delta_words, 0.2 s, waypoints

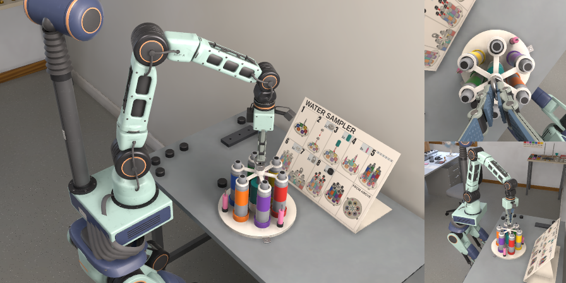R 154 1019 1317, 0 100 0, -8 0 -100, 8. Base. Camera 1264, 0 59 81, 100 0 0

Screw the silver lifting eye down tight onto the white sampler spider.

R away 1 cw 26 close 8 B500500500
